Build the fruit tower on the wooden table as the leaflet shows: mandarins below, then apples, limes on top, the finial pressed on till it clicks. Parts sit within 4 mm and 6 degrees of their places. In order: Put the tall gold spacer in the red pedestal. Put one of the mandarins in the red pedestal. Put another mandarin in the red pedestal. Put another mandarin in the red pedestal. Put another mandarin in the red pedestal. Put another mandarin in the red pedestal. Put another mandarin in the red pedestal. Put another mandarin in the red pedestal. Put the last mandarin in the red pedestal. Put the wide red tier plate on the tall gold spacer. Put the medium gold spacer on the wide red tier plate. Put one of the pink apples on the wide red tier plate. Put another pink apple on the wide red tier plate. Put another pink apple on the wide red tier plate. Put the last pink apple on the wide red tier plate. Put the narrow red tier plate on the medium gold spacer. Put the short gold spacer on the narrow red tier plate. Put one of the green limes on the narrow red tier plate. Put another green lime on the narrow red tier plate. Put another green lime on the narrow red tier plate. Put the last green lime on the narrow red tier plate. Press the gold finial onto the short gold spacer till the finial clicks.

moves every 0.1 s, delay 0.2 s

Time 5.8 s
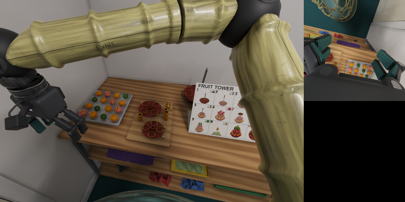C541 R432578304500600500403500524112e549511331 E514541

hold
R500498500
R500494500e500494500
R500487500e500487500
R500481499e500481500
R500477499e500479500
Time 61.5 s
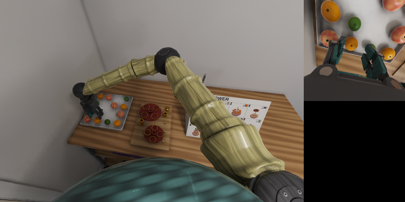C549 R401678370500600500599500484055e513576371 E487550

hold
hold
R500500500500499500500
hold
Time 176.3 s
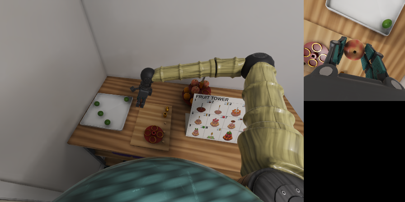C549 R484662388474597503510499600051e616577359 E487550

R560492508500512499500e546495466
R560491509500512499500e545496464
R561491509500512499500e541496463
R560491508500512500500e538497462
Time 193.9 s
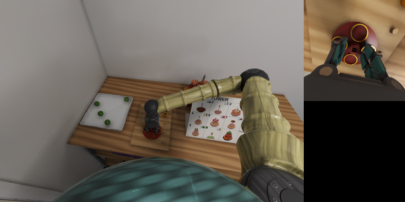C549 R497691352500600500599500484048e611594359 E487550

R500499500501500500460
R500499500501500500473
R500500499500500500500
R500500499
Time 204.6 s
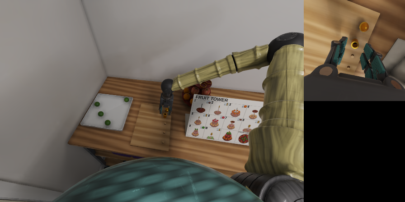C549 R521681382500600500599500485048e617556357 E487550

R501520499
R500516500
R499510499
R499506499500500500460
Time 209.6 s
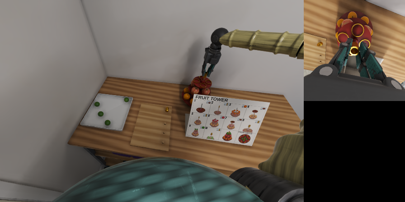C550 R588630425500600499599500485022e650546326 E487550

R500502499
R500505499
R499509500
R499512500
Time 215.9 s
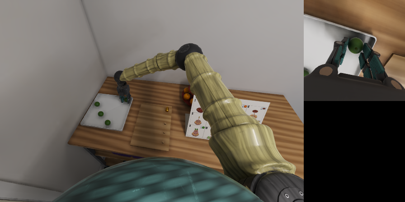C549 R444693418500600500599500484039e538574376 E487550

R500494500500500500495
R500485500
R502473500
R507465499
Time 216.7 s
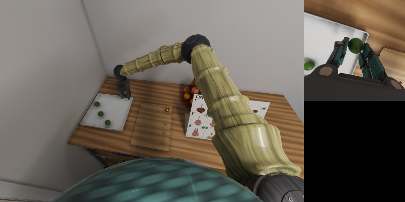C549 R450678418500600501599500485038e550561376 E487550

R562478497
R561478497
R561479497
R562479497
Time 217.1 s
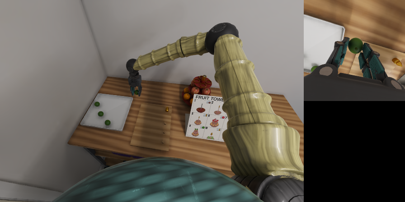C549 R474668417499600501599501484038e574551372 E487550

R563478496e556488481
R562478496e556490478
R562479497
R562479497
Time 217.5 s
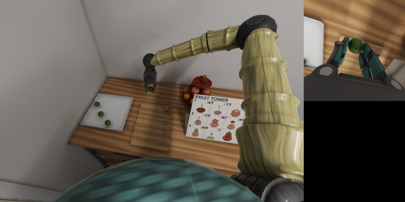C549 R501658416499600500599501484038e598545364 E487550

R561479496
R562478497499500499500
R562478497
R561478497
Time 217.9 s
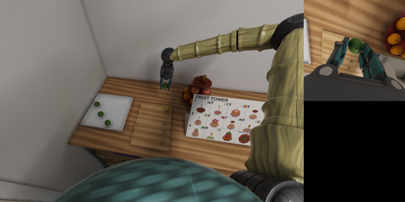C549 R527649414499600500599501485038e621541351 E487550

R562479497e545504464
R561479496
R561479496
R561479497
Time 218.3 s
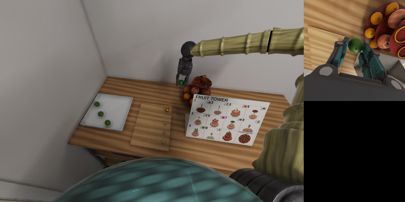C549 R553640413499600500599501485038e640542335 E487550

R557483497
R549490497
R534504498
R519515500
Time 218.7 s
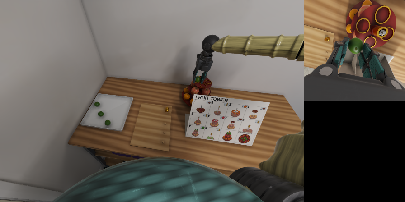C549 R578632412499600500599501485038e654546321 E487550

R508518500
R502513500
R499506499
hold
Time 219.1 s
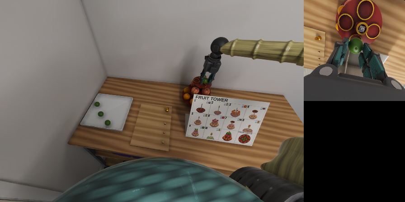C550 R586638411500600499599500484038e656548319 E487550

R499500499
hold
hold
hold
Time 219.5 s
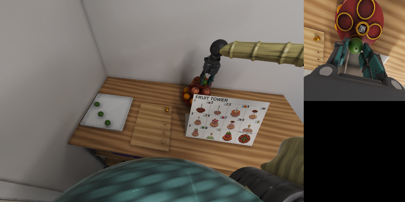C549 R586639412500600500599500484038e656548319 E487550

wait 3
R499501500
R499504500
R499507500
R499509500
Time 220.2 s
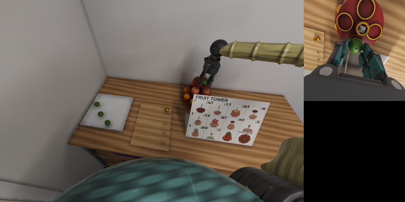C549 R586640412500600500599500484038e655548320 E487550

R499507500
R499504500500500500510
R499501499500500500508
R499500499
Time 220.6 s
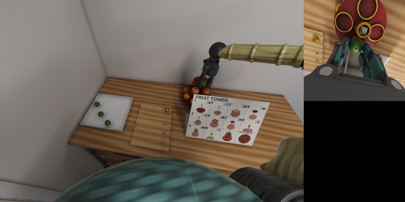C550 R586643412500600499599500484038e655549321 E487550

hold
R499498500
R499493500
R499486499e503501496
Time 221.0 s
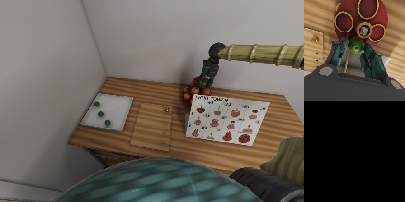C549 R586643412500600499599500484046e655549321 E487550

R495478498
R488474497
R472482494
R457494490
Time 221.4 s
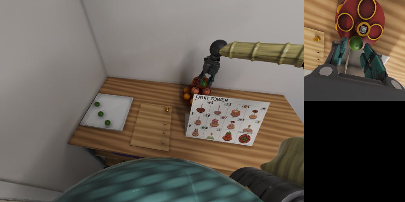C549 R584636411500600500599500484046e655548319 E487550

R447503487
R441508486
R440511485
R439513484e470493530
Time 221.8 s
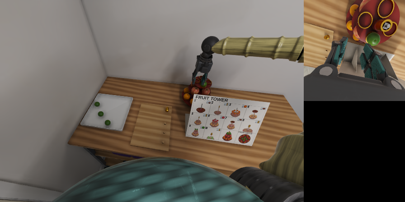C550 R566634407500600500599500484046e647542328 E487550

R440513485
R440514485
R440515486
R441517485
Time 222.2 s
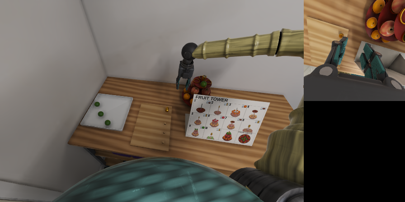C549 R540640400501600499599499484046e632538342 E487550

R441519485e457502530
R441520485e456505529
R441520485e453505528
R441520486e449505527
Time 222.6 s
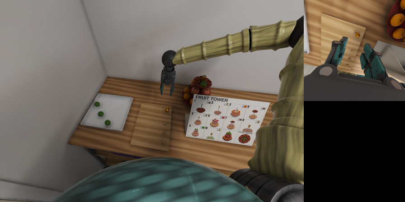C549 R515647394501600499599499484046e612538356 E487550

R441520486e446507525
R441520485501500501500e446509522
R441520485e445512520
R441519485
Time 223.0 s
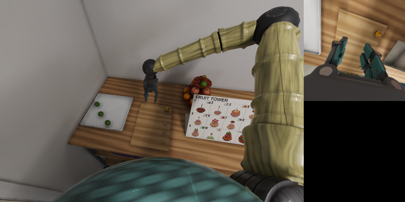C549 R490656388501600499599499484046e589541367 E487550

R441520486
R442520486
R441520486
R441520486
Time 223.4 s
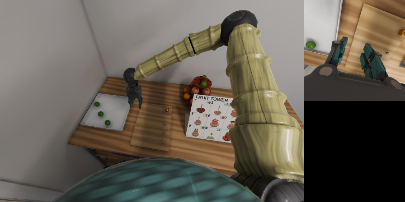C549 R465665381501600499599499484046e564546373 E487550

R441520485
R442520485
R444518487e448523498
R448517488
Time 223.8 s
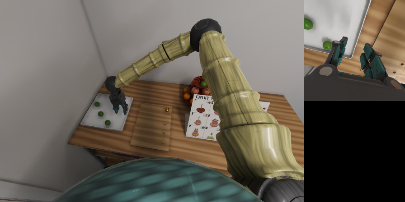C549 R440674375501600499599499484046e539554374 E487550

R461513491
R475508494
R488504497
hold
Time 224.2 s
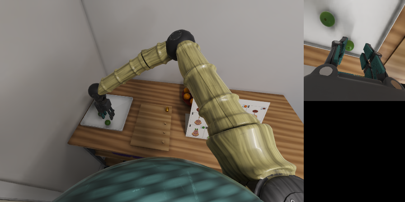C549 R420680370501600499599499484046e523561373 E487550

hold
hold
hold
hold
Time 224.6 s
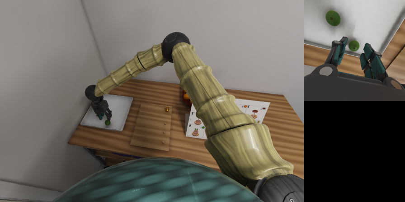C549 R418681369500600500599500484046e522562373 E487550

R500500501
R501500501
hold
hold
hold
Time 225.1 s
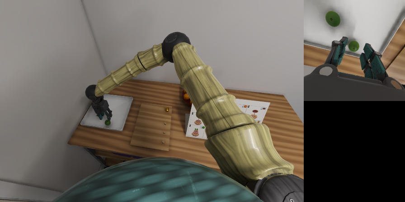C549 R419681370500600500599500484046e522562373 E487550

R500504500
R500510499
R500517499
R500522499
R500522499
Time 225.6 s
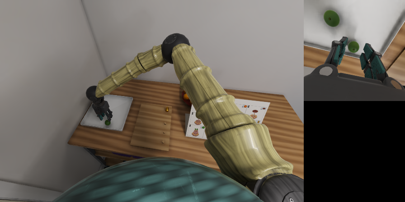C549 R418685370500600500599500484046e521564373 E487550

R500518500
R500512500
R500507499500500500489
R500503500
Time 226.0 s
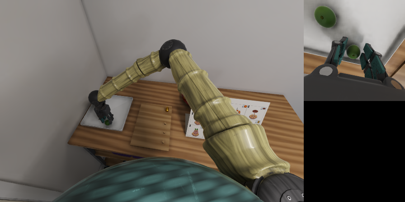C549 R419693370500600500599500484046e519569372 E487550

hold
hold
R500499500
R500494500500500500495
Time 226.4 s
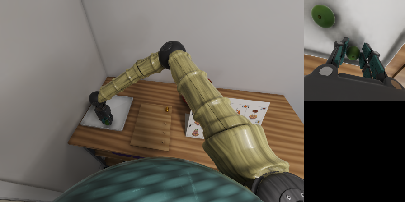C549 R419693370500600500599500484038e519570372 E487550

R500486500
R502475500
R505466501
R516464507
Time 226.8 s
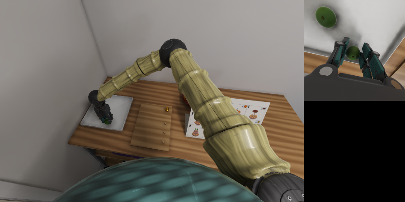C549 R419688369500600500599500484038e521566373 E487550

R529469512
R542473517
R550477520
R554479521
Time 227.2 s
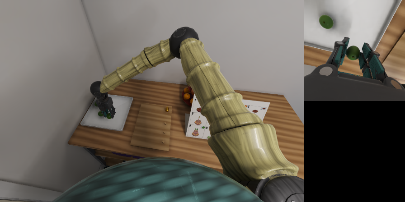C549 R430674374500600500599500484038e534555374 E487550

R555479522
R554479522
R555479522e555487494
R554479521e554489492
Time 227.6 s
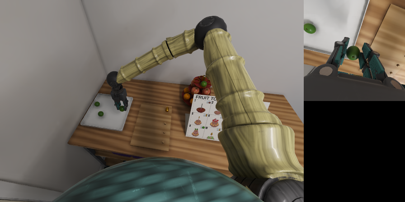C549 R453664384499600500599501484038e558547374 E487550

R555479522
R554479522
R554479521
R554479521
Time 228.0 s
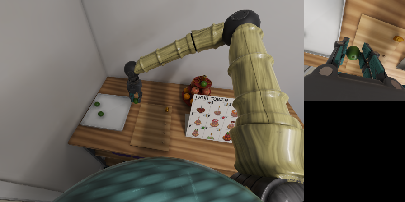C549 R477656393499600500599501484038e581542369 E487550

R554479522
R554479522e547496480
R554479521
R554479521
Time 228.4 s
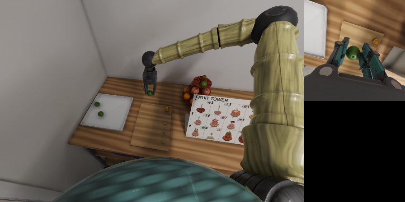C549 R500647402499600500599501485038e602539361 E487550

R554479521
R554479521
R553479521
R553478522e531502479
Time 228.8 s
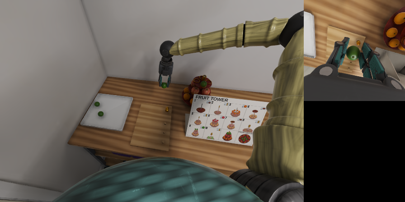C549 R524637411499600500599501485038e619537351 E487550

R554479522e530505479
R554479521
R553479521
R553483521
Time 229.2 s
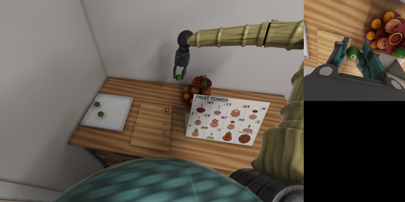C550 R547628421499600500599501485038e632539342 E487550

R553489521
R554500522
R554509522
R550516520
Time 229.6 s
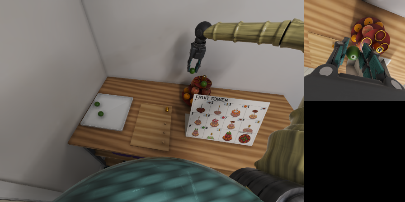C549 R570624430499600500599501485038e640541336 E487550

R542519516
R528523511
R514525506
R504521502
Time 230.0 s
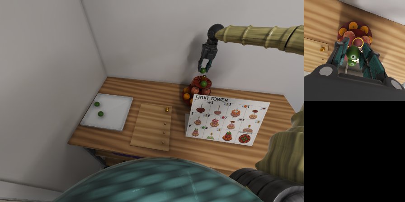C550 R588632438499600499599501485038e642546334 E487550

R500514500
R499506498
hold
hold
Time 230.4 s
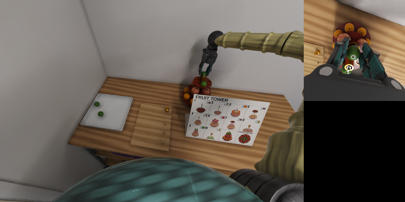C550 R590639438500600500599500484038e642548335 E487550

hold
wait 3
R498499499
hold
hold
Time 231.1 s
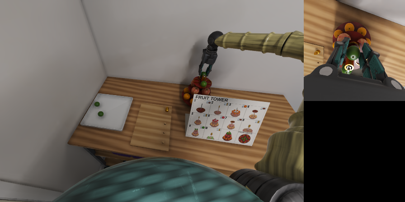C550 R590639438500600500599500484038e642548335 E487550

R499499500
hold
R499501500
R499503500
R499505500
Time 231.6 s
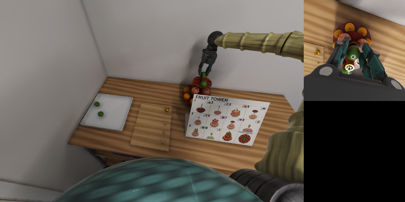C550 R590639438500600500599500484038e642548335 E487550

R500508500
R500508499
R499506499
R499503499500500500510
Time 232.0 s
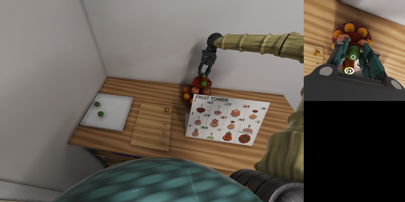C550 R590642438500600500599500484038e642549336 E487550

R499501499500500500508
hold
hold
R499495500
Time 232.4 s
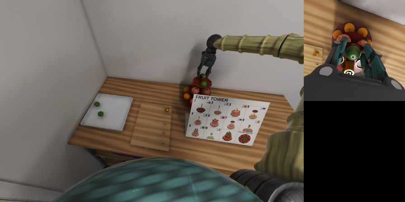C550 R590643438500600500599500484046e642549336 E487550

R499489500e502500498
R497479499
R493470497
R481464494
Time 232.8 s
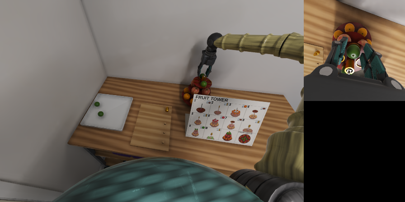C550 R589639438500600500599500484046e642548335 E487550

R466464491
R454467487
R447471485
R444479484
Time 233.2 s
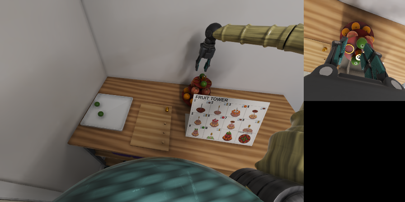C549 R577624434500600500599500484046e640542335 E487550

R442491484
R442504484e479495517
R442515483
R442521483
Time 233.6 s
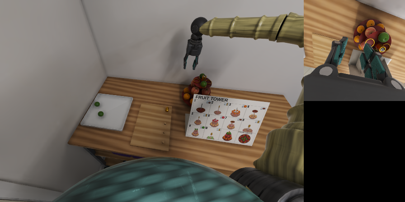C549 R552620427500600500599500484046e632536341 E487550

R442523483
R441523483
R441523483
R441523483
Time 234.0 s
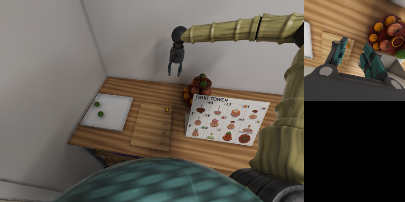C549 R528630420501600500599499484046e619535351 E487550

R442523483e461506523
R442523483e459508522
R443523483e457509521
R441523483
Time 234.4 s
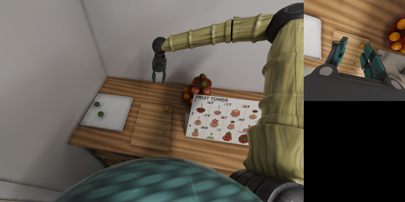C549 R503640413501600499599499484046e601537361 E487550

R441523483
R441523483
R442523483
R442524483
